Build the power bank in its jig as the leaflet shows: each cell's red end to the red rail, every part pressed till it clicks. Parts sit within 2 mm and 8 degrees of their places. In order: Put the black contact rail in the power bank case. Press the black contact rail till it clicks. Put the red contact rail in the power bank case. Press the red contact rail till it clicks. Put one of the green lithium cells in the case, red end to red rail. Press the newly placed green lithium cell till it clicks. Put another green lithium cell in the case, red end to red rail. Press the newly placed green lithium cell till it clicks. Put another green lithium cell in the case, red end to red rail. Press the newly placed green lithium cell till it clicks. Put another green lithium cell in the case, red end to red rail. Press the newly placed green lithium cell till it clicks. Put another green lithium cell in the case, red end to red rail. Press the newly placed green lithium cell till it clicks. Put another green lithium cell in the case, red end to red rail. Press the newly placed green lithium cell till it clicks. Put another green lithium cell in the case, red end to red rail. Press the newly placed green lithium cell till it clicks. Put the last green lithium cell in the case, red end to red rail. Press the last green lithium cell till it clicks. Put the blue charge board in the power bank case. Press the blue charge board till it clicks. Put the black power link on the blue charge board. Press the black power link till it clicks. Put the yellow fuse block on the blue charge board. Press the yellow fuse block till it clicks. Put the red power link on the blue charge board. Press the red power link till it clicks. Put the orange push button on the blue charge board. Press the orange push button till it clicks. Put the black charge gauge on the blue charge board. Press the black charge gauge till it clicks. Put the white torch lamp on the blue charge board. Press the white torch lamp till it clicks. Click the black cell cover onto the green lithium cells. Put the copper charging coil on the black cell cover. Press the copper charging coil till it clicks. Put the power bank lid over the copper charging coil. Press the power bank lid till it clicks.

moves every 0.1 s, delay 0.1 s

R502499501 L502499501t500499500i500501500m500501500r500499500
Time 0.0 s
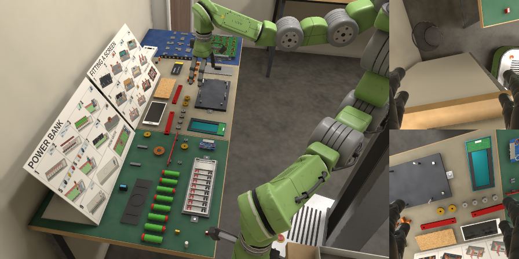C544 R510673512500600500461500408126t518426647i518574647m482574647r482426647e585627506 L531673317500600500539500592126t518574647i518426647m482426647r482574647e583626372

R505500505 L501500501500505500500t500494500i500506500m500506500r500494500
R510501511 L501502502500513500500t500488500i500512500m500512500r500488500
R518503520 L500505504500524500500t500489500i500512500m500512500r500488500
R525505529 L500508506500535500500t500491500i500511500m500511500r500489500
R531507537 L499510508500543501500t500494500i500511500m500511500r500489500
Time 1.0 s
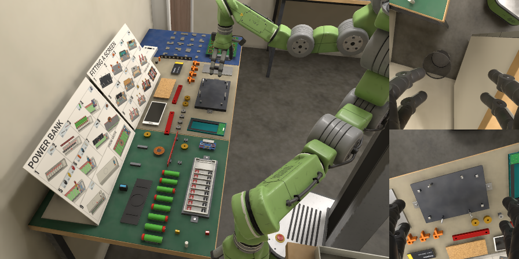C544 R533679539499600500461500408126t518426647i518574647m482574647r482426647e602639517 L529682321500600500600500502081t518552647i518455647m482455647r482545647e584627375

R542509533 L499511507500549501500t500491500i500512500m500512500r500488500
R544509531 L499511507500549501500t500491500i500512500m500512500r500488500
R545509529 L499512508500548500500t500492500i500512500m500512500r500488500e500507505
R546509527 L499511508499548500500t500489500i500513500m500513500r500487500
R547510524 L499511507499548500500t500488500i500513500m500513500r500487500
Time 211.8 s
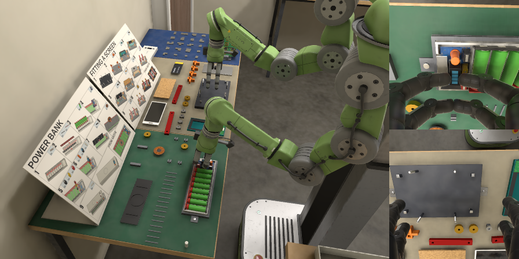C544 R523690531500600500485500401126t518426647i518574647m482574647r482426647e587652495 L508716433479598503483499401008t519512631i518488631m482493630r482506630e585669391

hold
hold
hold
hold
hold
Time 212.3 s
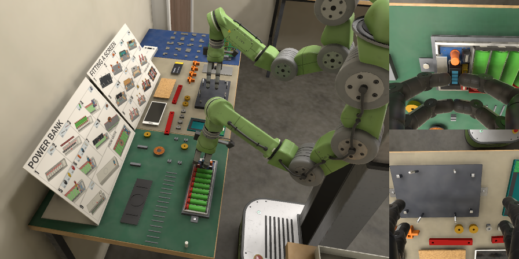C544 R523690531500600500485500401126t518426647i518574647m482574647r482426647e587652495 L508716433479598503483499401008t519512631i518488631m482493630r482506630e585669391

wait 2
Lt500498499i500503498m500502499r500499499
Lt500501500i500501500m500501500r500499500
Li500499500m500499500r500501500
L500500499t500502500i500498500m500498500r500502500
Lt500503500i500497500m500497500r500503500
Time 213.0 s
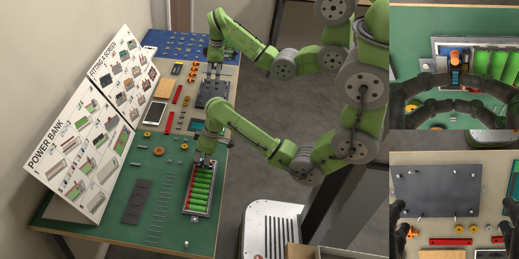C544 R523690531500600500485500401126t518426647i518574647m482574647r482426647e587652495 L508716433479598503483499401009t519513631i518488631m482493630r482507630e585669391

Lt500503500i500496500m500497500r500503500
Lt500505500i500494500m500491500r500509500
Lt500503500i500496500
Lr500507501
Lm500497501
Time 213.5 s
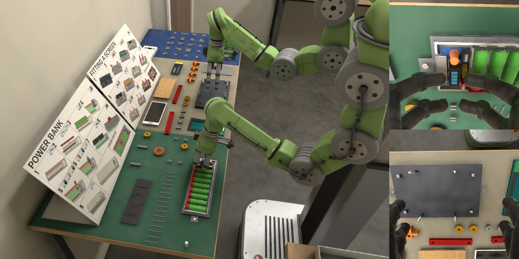C544 R523690531500600500485500401126t518426647i518574647m482574647r482426647e587652495 L508716433479598503483499401021t519518631i518482631m482484630r482515630e585669391

hold
Lr500501500
L501499499500500496500t500499500i500500499
L500498499499500488500
L498497499498500486500t500494500i500506500m500505500r500495500
Li500505500
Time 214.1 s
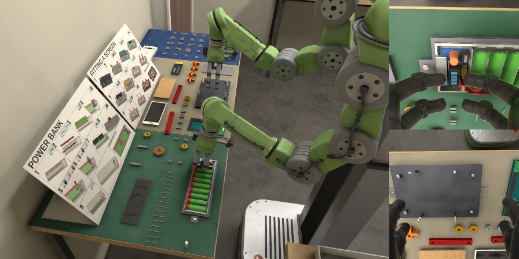C544 R523690531500600500485500401126t518426647i518574647m482574647r482426647e587652495 L508716433487599502483500402020t519518631i518482631m482482631r482518631e581668393

Li500505500m500505500r500495500
L502499500t500497500i500505500m500505500r500495500
Lt500497500i500505500m500505500r500495500
Lt500497500i500505500m500505500r500495500
Lt500496500i500505500m500505500r500495500
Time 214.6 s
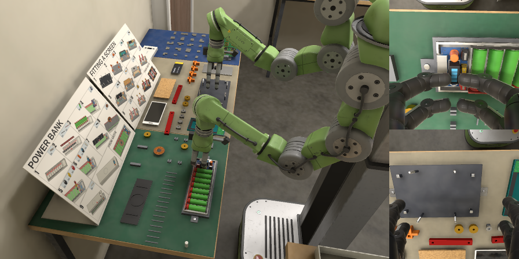C544 R523690531500600500485500401126t518426647i518574647m482574647r482426647e587652495 L508715433494600501483500402007t519512631i518489631m482489631r482512631e578667394

Lt500496500i500505500m500505500r500495500
L500501499t500496500
L501502499t500499499i500503498m500503498r500497498
L501504499t500497498i500505497m500506497r500494497
L502507499t500495497i500509495m500509495r500491495
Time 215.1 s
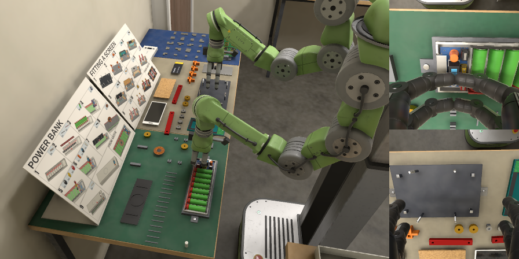C544 R523690531500600500485500401126t518426647i518574647m482574647r482426647e587652495 L508716433494600501483500402000t519507631i518494631m482494632r482507632e578667394

L502509499t500489493i500517489m500517488r500483488
L502512499500499499500t500485490i500523483m500524481r500476481
L501513498t500485489m500524480r500476480
L502512498t500485491
L502512498r500477481
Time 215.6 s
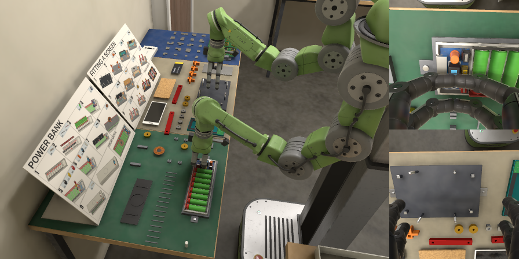C544 R524690531500600500485500401126t518426647i518574647m482574647r482426647e587652495 L508717433494600502483501401000t519506628i518496628m482495630r482505630e577667395

Lr500477482
Lt500486492
Lm500523481
hold
L502508498t500482489i500526480m500528476r500473476
L502499498t500482488i500527479m500529475r500472475
L501491496t500484489i500524481m500526477r500474478
L500485493t500495495i500511491m500512489r500488489
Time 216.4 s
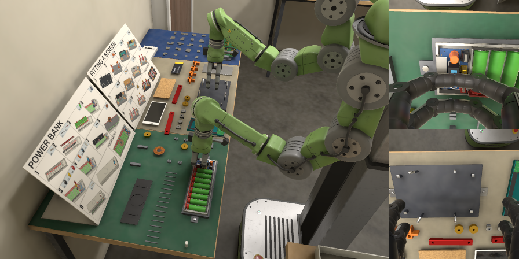C544 R523690531500600500485500401126t518426647i518574647m482574647r482426647e587652495 L508717433495600501483500401000t519505629i518496629m482495630r482505630e577667395

L498483482t500508501i500494499m500494498r500505498
L495487464t500512503i500487502m500487501r500512501
L492493451t500510503m500488502r500512502
L490498446t500506501
L489499444500500501500
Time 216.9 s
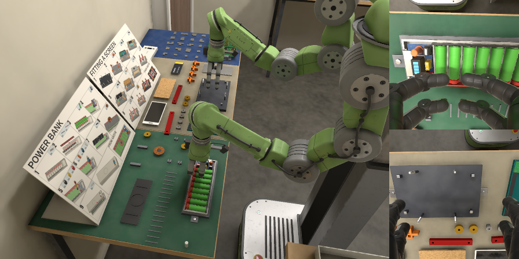C544 R524690531500600500485500401126t518426647i518574647m482574647r482426647e587652495 L505711416494600502483501401016t519516631i518485630m482484630r482515630e579666391

L489500443
L489500444i500499500
L489500444
L489500444
L489500443
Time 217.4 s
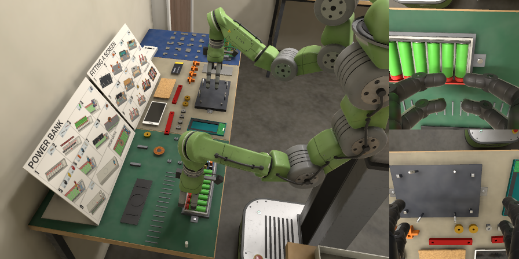C544 R523690531500600500485500401126t518426647i518574647m482574647r482426647e587652495 L499711389494600503483502401019t519518631i518483631m482483631r482517631e578666386

L490500445
L490500447
L491500454
L494499466
L497499481
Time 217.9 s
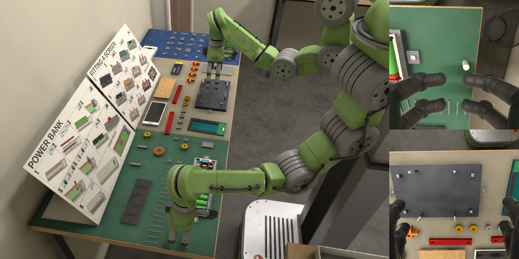C544 R523690531500600500485500401126t518426647i518574647m482574647r482426647e587652495 L493711359494600502483501401019t519518631i518483631m482483631r482518631e571663379

L499499492
L500499498499500501500
hold
hold
L501505501
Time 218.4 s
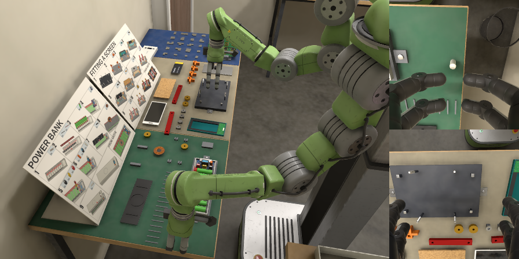C544 R523690531500600500485500401126t518426647i518574647m482574647r482426647e587652495 L493711355493600502483500401019t519518631i518483631m482483631r482518631e569663377

L502510502
L502515502499500500500
L501517502
L501514501
L501509500
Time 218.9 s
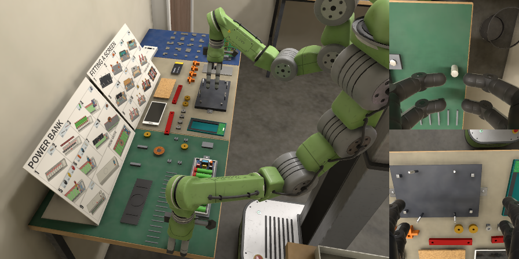C544 R523690531500600500485500401126t518426647i518574647m482574647r482426647e587652495 L493718356493600501483500401019t519518631i518483631m482483631r482518631e570665378

L502505500
hold
hold
hold
Lt500495500i500505500m500505500r500495500
hold
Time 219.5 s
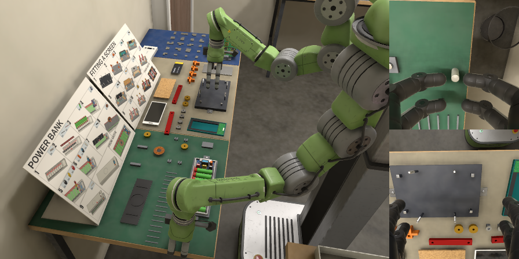C544 R523690531500600500485500401126t518426647i518574647m482574647r482426647e587652495 L493720356493600501483499401019t519518631i518483631m482483631r482517631e571665378

Lt500495500i500505500m500505500r500495500
Lt500497500i500505500m500505500r500495500
Lt500497500i500505500m500505500r500495500
Lt500497500i500505500m500505500r500495500
Lt500501500i500501500m500505500r500495500
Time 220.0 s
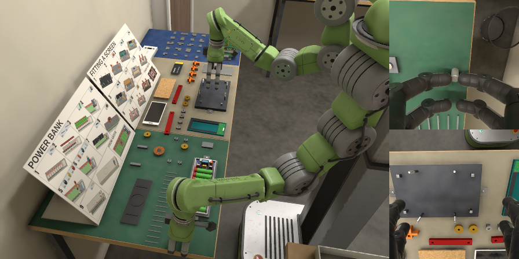C544 R523690531500600500485500401126t518426647i518574647m482574647r482426647e587652495 L493720356493600501483499401006t519511631i518490631m482490631r482510631e571665378

Lt500500499i500501499m500502499r500497500
Lt500497498i500505497m500503498r500497498
Lt500496498i500506497m500504497r500496497
Lt500496498i500507497m500505497
hold
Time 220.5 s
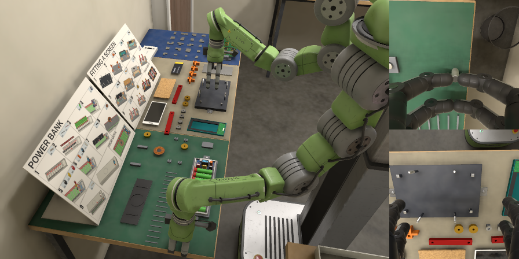C544 R523690531500600500485500401126t518426647i518574647m482574647r482426647e587652495 L493720356493600501483499401005t519511631i518491631m482493630r482506630e571665378

Lt499495498r500496498
Lt499495497i500508496m500505497r500495497
Lt500494496m500506496r500494496
L500497500i500510495m500507496r500493496
L500492500
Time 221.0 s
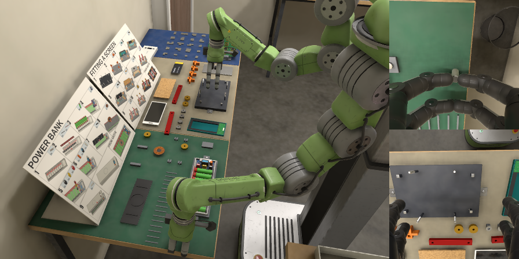C544 R523690531500600500485500401126t518426647i518574647m482574647r482426647e587652495 L493720356493600501483499401004t518511631i518491631m482494629r482506629e571665378

L501482501t500493496i500511493m500508495r500492495
L502471503
L503470515
L505479534
L506489547
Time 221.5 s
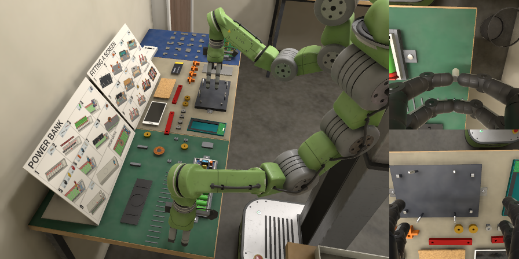C544 R523690531500600500485500401126t518426647i518574647m482574647r482426647e587652495 L494708361493600500483499401004t519511631i518491631m482494629r482506629e571663379

L507496551
L507499552
L507500552
L508500552
L508500552
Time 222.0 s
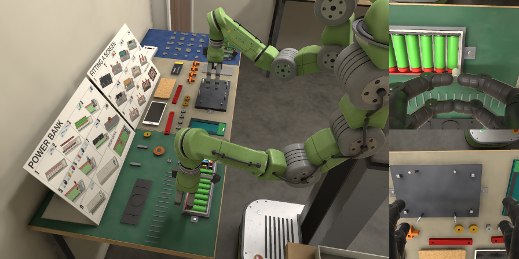C544 R523690531500600500485500401126t518426647i518574647m482574647r482426647e587652495 L497707389493600500483499401004t519511631i518491631m482494629r482506629e575664386

L507500552
L507500552
L507500551
L507500551
L507503549
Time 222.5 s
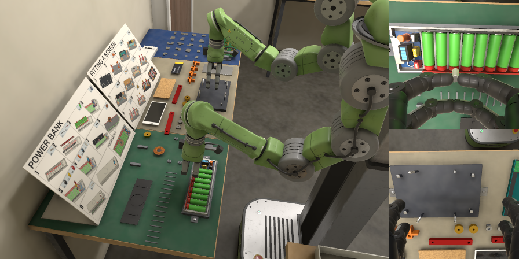C544 R523690531500600500485500401126t518426647i518574647m482574647r482426647e587652495 L500707414493600500483499401004t519511631i518491631m482494629r482506629e575665391

L506507546
L505512534
L503516516
L501514503
L500506499
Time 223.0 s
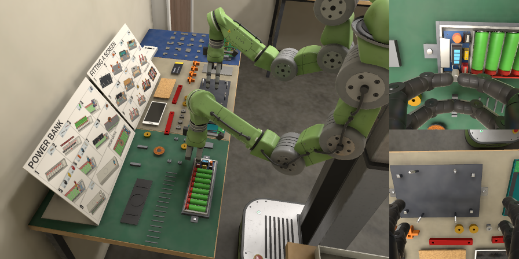C544 R523690531500600500485500401126t518426647i518574647m482574647r482426647e587652495 L503713435493600500483499401004t519511631i518491631m482494629r482506629e573666397

Lt500494496m500507496r500493496
Lt500496498i500507496m500504498r500496498
Li500506497m500503499r500497499
L501501499501500499500
L501502498502500497500
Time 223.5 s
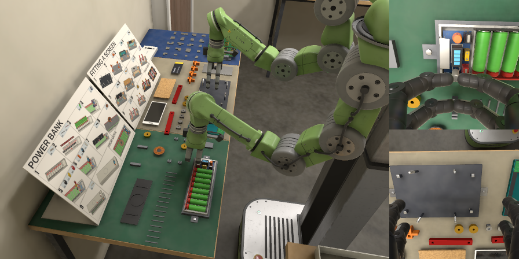C544 R523690531500600500485500401126t518426647i518574647m482574647r482426647e587652495 L502714435493600501483500401004t519511631i518491631m482494630r482506630e573666397

L500504497502499497500
L500506498501499498500
L501506499501500499500
hold
hold
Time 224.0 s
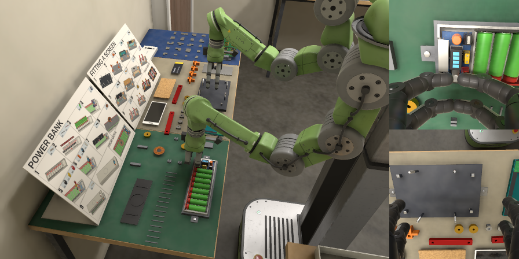C544 R523690531500600500485500401126t518426647i518574647m482574647r482426647e587652495 L502716434497600503484503401004t519511631i518491631m482494630r482506630e572666397

Lt500497498i500505497r500497498
Lt500499499i500502499m500501499r500499499
Lt500501500i500499500m500499500r500501500
L501500499t500502500r500501500
Lt500502500i500497500m500498500r500502500
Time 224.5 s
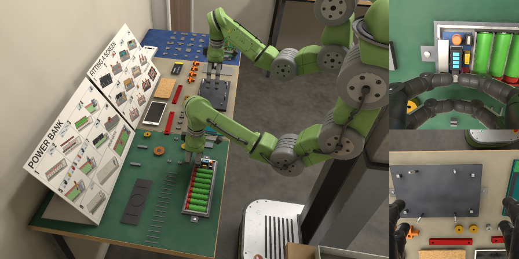C544 R523690531500600500485500401126t518426647i518574647m482574647r482426647e587652495 L503716434497600503484503401005t519511631i518491631m482493630r482507630e572666397

Lt500503500i500497500m500497500r500503500
Lt500505500i500493500m500492500r500507500
Lt500503500i500495500r500507500
hold
hold
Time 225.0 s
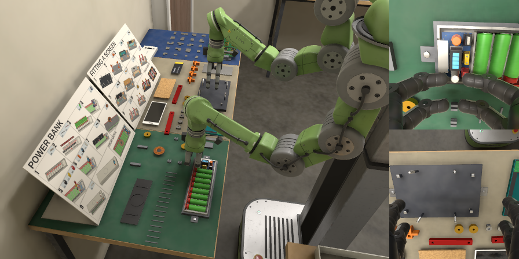C544 R523690531500600500485500401126t518426647i518574647m482574647r482426647e587652495 L503717434497600503484503401016t519517631i518485631m482487630r482513630e572666397

hold
L500496499499500502500
L499493499497500503500t500496500i500504499m500502500r500498500
L499495499498500503500t500494500i500506499m500505500r500496500
hold
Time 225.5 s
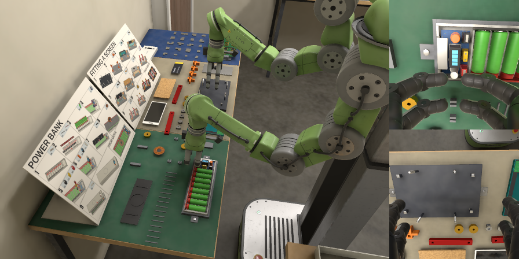C544 R523690531500600500485500401126t518426647i518574647m482574647r482426647e587652495 L502715434494600501484500401013t519514631i518485631m482485630r482515630e572666397

Lt500496500i500505500m500505500r500496500
Lt500497500i500505500m500505500r500496500
Lt500497500i500505500m500505500r500496500
Lt500496500i500505500m500505500r500496500
Lt500496500r500496500
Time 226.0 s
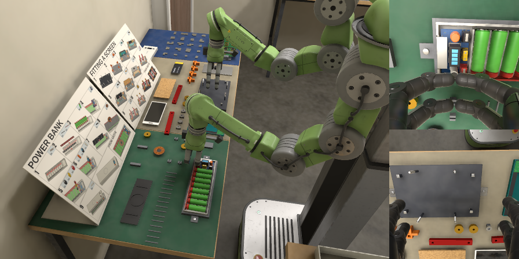C544 R523690531500600500485500401126t518426647i518574647m482574647r482426647e587652495 L502715434494600501484500401000t519508631i518493630m482493630r482509630e573666397

Lt500500499i500501500m500501500r500499500
L501501499t500498498i500504497m500504498r500496498
L501503499i500505497
L501506499
L501508499
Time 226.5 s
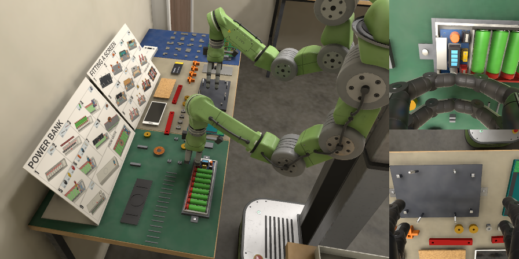C544 R523690531500600500485500401126t518426647i518574647m482574647r482426647e587652495 L502716434494600501484500401000t519507630i518495630m482495631r482507630e573666397

L502510499t500492496i500512493m500512492r500488493
L502512498t500487492i500520487m500520485r500480486
L502512498t500484490i500523483m500523481r500477482
L502512498t500485492i500522485r500478483
Lm500522482
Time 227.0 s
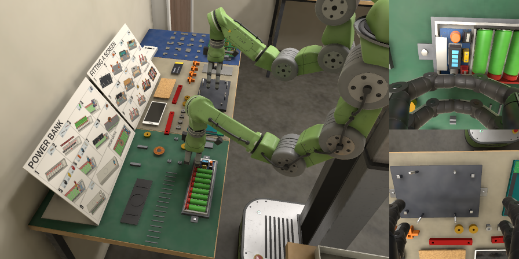C544 R524690531500600500485500401126t518426647i518574647m482574647r482426647e587652495 L502717434494600501484500401000t519506627i518495627m482496630r482506629e572666397

hold
hold
L502503499t500482489i500527481m500527477r500474478
L502495499i500527480m500527476
L503489499500500503500t500489492i500519487m500519484r500481485
L505485499501500506500t500501498i500502496m500502495r500497496
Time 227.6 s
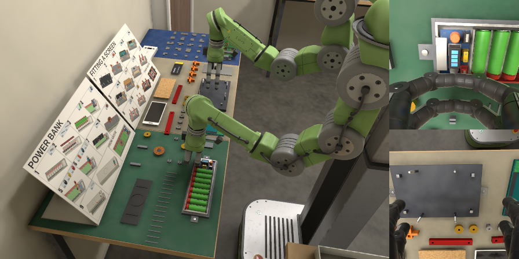C544 R523690531500600500485500401126t518426647i518574647m482574647r482426647e587652495 L502716434494600501484500401000t519505629i518496629m482496630r482506629e572666397

L510486498502500510500t500510502i500489501m500489501r500509501
L512488497502500514500t500510502i500488502m500488502r500511502
L513491497502500516500m500490502
L512493497503500516500t499503500r500505501
L509495498502500513500
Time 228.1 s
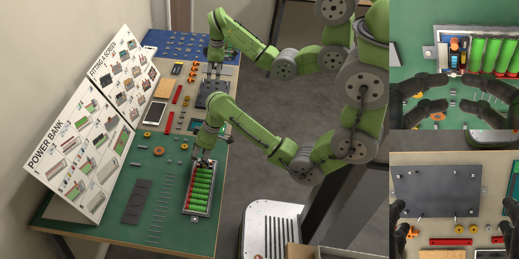C544 R524690531500600500485500401126t518426647i518574647m482574647r482426647e587652495 L506709433472596504484500401015t519516631i518485631m482485631r482515631e585669391

L506497499502500508500i500499500
L503498499501500504500
hold
hold
L493501494500500499500t500503500i500497500m500498500r500503500
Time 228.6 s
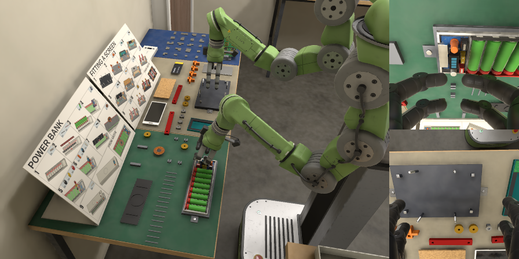C544 R523690531500600500485500401126t518426647i518574647m482574647r482426647e587652495 L508708433462592506484500401016t518516630i518484631m482483631r482516631e593670386

L483501488500500497500t500508500i500492500m500492500r500508500
L471500481499500494500t500513501i500487500m500487500r500513500
L461500475499500492500
L455501470498500491500
L453501469498500491500t500502499
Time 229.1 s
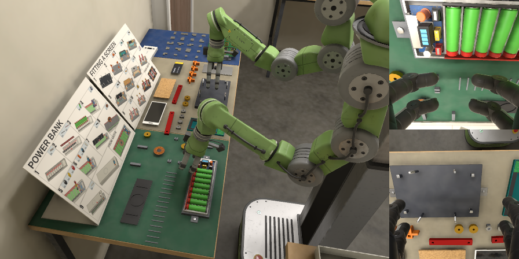C544 R523690531500600500485500401126t518426647i518574647m482574647r482426647e587652495 L494709423471596505483500401041t518529631i518472631m482472631r482528631e583669390

L453500469498500491500
L453500468498500492500
L453500468498500492500
L453500469498501491500
L454500470498501492500
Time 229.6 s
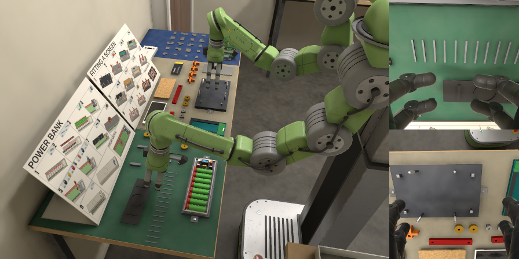C544 R523690531500600500485500401126t518426647i518574647m482574647r482426647e587652495 L468710406488599502483500401044t518530630i518470631m482470631r482530631e554660393

L458500472498500493500
L468500478498500495500
L479499486499500497500
L491499494
L498498498
